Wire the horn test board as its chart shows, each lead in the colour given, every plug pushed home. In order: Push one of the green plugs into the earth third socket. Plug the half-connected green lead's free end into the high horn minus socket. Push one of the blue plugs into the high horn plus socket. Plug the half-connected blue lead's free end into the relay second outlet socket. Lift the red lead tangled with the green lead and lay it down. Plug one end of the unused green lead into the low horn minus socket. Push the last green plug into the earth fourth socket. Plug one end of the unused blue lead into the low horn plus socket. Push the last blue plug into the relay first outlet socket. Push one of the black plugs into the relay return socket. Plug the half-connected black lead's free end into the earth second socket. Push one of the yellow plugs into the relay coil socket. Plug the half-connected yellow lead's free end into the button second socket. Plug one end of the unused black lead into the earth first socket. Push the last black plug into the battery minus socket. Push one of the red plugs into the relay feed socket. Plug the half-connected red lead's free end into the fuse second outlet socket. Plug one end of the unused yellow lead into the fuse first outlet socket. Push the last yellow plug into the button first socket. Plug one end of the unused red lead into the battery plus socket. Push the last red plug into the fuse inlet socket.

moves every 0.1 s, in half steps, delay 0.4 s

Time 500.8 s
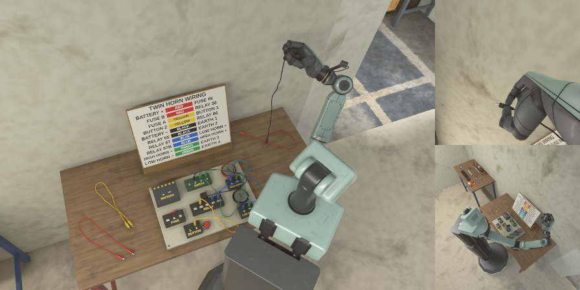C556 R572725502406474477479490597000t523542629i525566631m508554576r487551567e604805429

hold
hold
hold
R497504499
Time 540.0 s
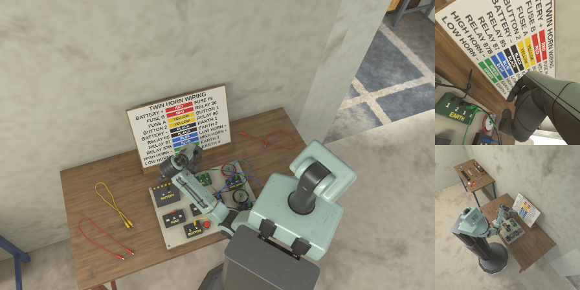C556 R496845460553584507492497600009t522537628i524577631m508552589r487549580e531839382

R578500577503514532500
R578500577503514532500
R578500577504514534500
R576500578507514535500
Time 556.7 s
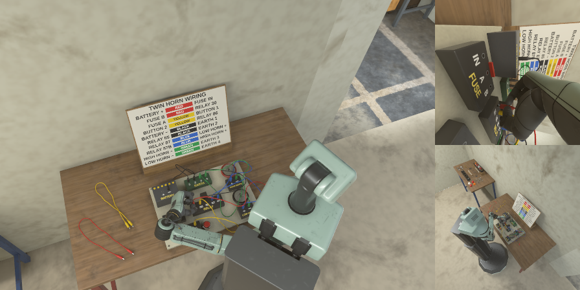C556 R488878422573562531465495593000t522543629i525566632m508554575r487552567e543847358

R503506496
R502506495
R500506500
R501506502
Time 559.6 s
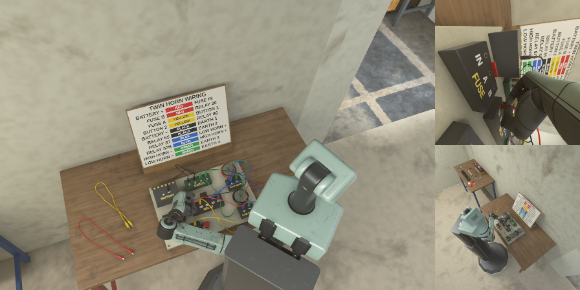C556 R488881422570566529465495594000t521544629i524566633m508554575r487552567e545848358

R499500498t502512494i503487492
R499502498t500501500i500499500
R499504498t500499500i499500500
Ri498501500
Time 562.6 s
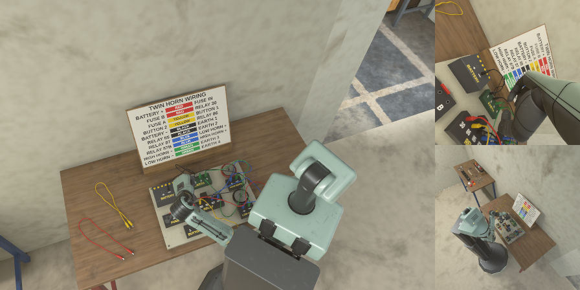C556 R486850428533589531453487587012t522535629i523578631m508552590r487548580e553849359

R554500526495490516500
R553500524497492515500
R550500522497492515500
R547502521494490514500
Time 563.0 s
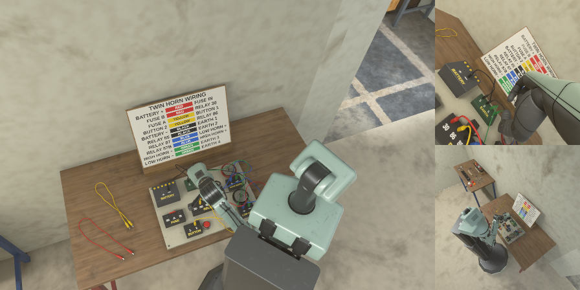C556 R497845434511595528446482582012t522535629i523578631m508552590r487548580e564850355

R548502523494490514500
R550502522494492514500
R553502520495492512500
R552500518495490512500
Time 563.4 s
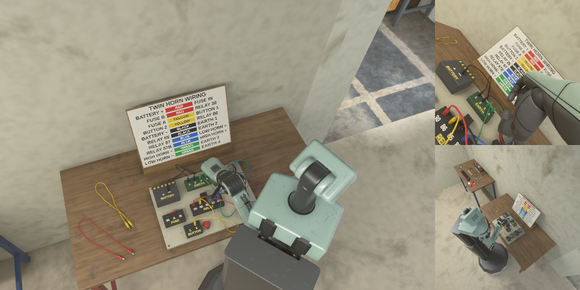C556 R508846439497597524442479579012t522535629i523578631m508552590r487548580e569850350

R552500518493490513500
R558500520493492513500
R563502517494492510500
R566500515494492510500
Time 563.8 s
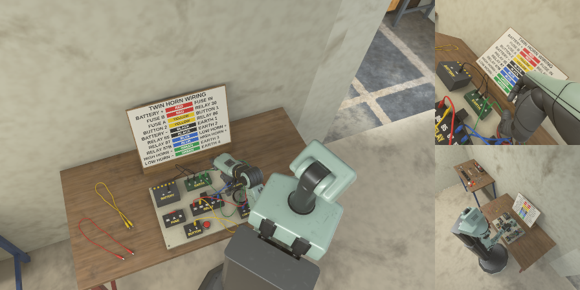C556 R518846444486597519439476575012t522535629i523578631m508552590r487548580e568850349

R571500515493492513500
R578500516493490513500
R583506516494490510500
R586516514493490508500
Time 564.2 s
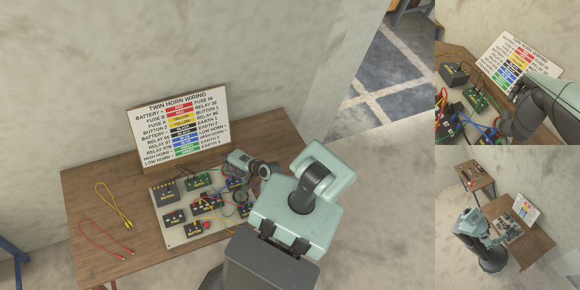C556 R531846447475596513436474572012t522535629i523578631m508552590r487548580e567850353

R582532511493492508500
R571550506494494505500
R559568501495496503500
R550584497
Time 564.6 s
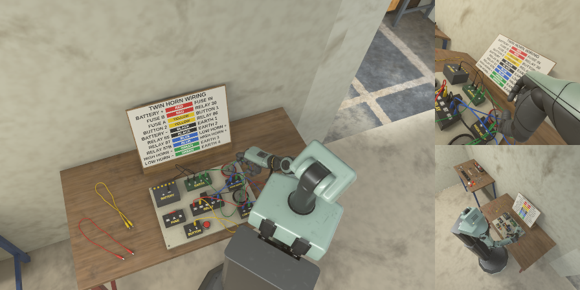C556 R548847450466594507434470569012t522535629i523578631m508552590r487548580e570850362

R542592494
R539592493
R537588494
R531580495
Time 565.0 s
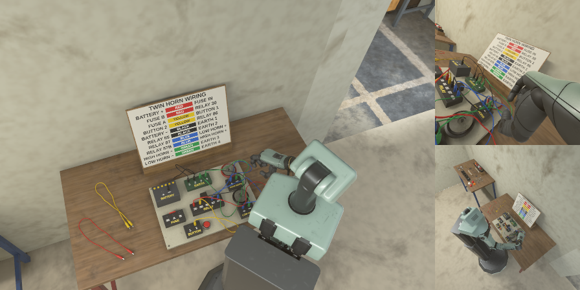C556 R563859451461592502432469567012t522535629i523578631m508552590r487548580e573850363

R521568496
R512554498
R506542499
R502534499
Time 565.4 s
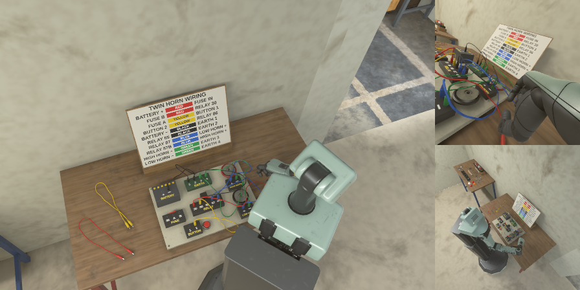C556 R571879450461592502432470567012t522535629i523578631m508552590r487548580e573850361

R500526500
R500516500
R500508500
hold
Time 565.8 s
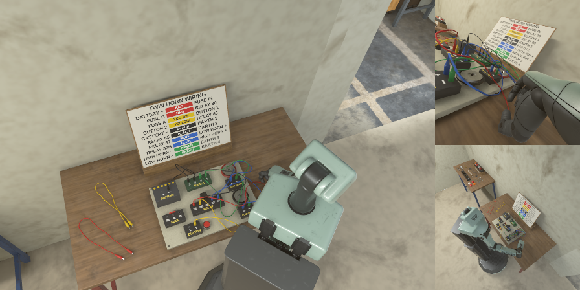C556 R574890450461592502432470567012t522535629i523578631m508552590r487548580e573850361

hold
R505502509t500501500i500498499
R509502518t500503499i500496498m500500498r500500498
R516502530t500505498i501494498m500499496r500500496
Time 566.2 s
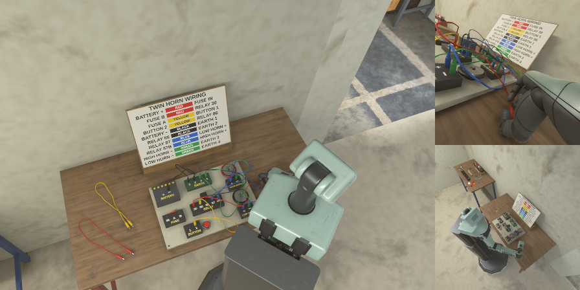C556 R574893450462592502432471567011t522535629i523578631m508552590r487548580e573850361

R518502540501502502500t500505498i501495498
R516500544501504502500t499498501i500502501m500500502r500500502
R511500544502506499500t498496502m500500503
R507500544502510499500t498495502
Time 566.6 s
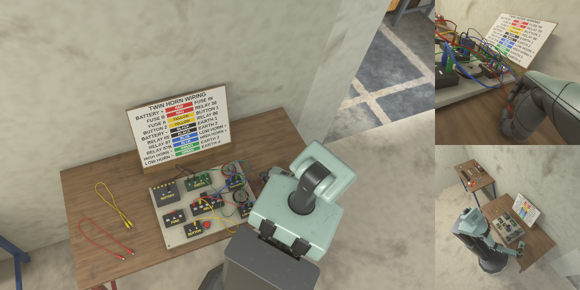C556 R576893453462592501432471567007t523538628i524575629m508552588r487548578e575849364

R502500544500512500500m500501501
R499502546503514501500t498498501
R496502545503516501500
R493502544500518500500
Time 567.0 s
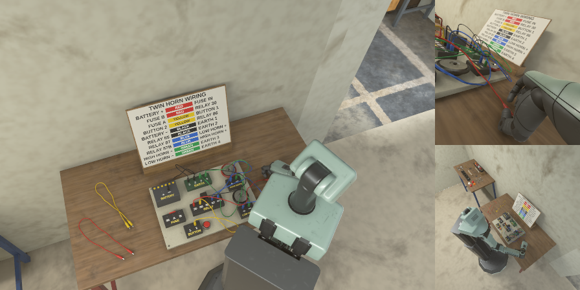C556 R578893463462592503435471570009t523536629i524576630m508552589r487548580e578848370

R489502544502520499500t499501500
R489502544503524501500
R485502541503528501500
R483502541503532501500t500502499
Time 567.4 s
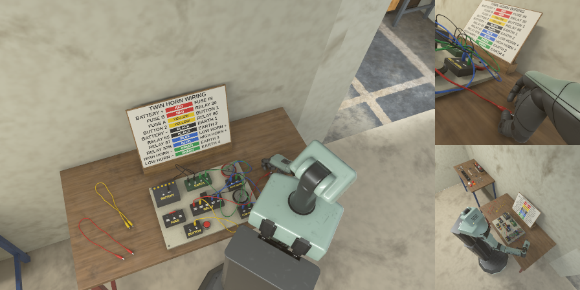C556 R578893473462592507444471577011t522534630i524577630m508553590r487548580e579848373

R479502538503536501500
R476504537502542499500t500502499
R475502533502546499500
R473494525503544501500
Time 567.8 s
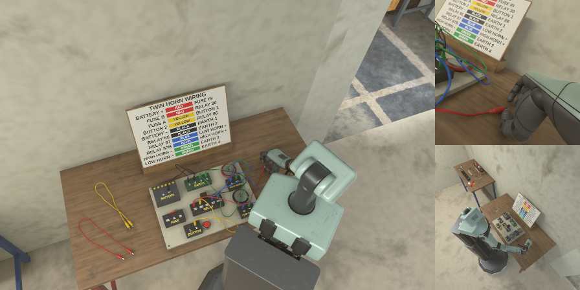C556 R575893483465592515460471587011t522535629i524577630m508553590r487548580e576848372

R476486519503538501500
R487472509503528501500
R495466498501522502500t501500500
R499472494497528504500
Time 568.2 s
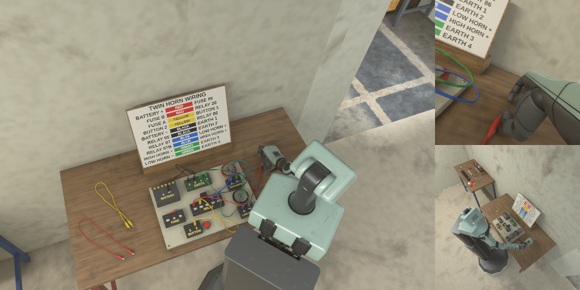C556 R570893490471593525490472595009t522536628i524577630m508553590r487548580e571849365

R497486490496534505500
R495490491496538505500
R495492491494540505500
R497492490495542507500
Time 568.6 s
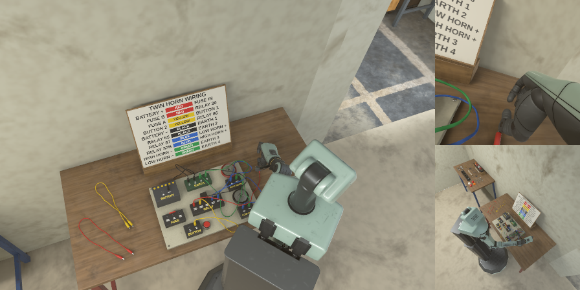C556 R568887491476592530510472595009t522537628i524577630m508553590r487548580e569850361

R498492492497542508500
R497492490497544508500
R497492490496546509500
R496494488497548508500
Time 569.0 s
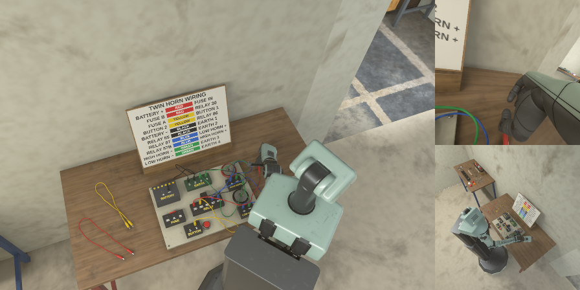C556 R568885489481593533540477589009t522536628i524577630m508553590r487548580e567850357

R496494488497550508500
R496500488498552510500
R494506489499554512500
R494512488501556511500
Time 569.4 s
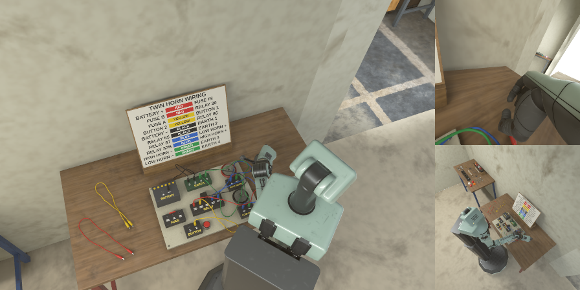C556 R567883487487592537569482570009t522536628i524577630m508553590r487548580e567850357

R494514489501556511500
R494516489502556512500
R494516488504556512500
R494514488505556509500
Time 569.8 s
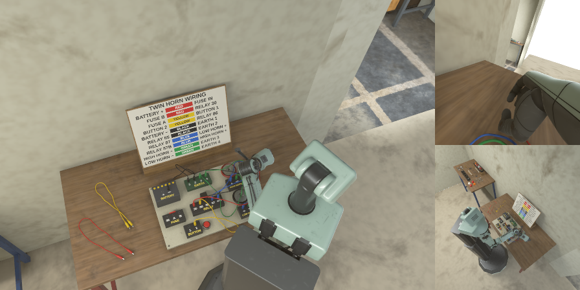C556 R567884484495591541592488537009t522536628i524577630m508553590r487548580e564850363

R493514490505556509500
R494512492504546507500
R497510495503532505500
R498506496499516503500
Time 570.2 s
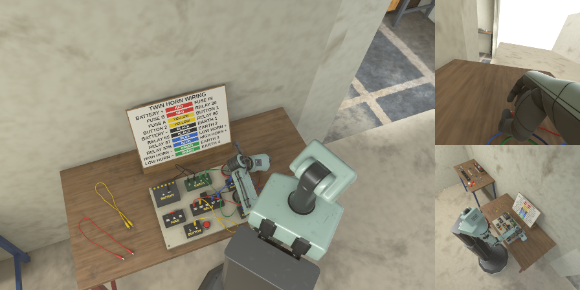C556 R566887482507589545600495495009t522536628i524577630m508553590r487548580e560848373

hold
hold
R500500500500500500500
hold
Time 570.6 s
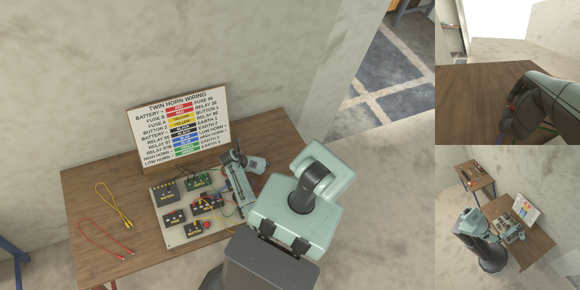C556 R566888480515588545595499470009t522536628i524577630m508553590r487548580e557846380

hold
hold
hold
hold
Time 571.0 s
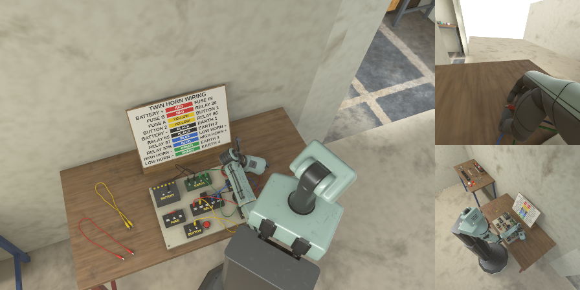C556 R566888480515588545595499470009t522536628i524577630m508553590r487548580e557846380

hold
hold
hold
hold
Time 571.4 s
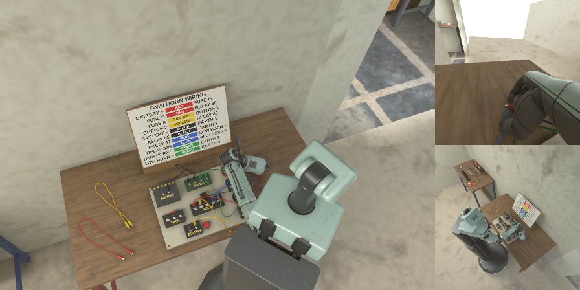C556 R566888480515588544595499470009t522536628i524577630m508553590r487548580e557846380

hold
hold
hold
hold
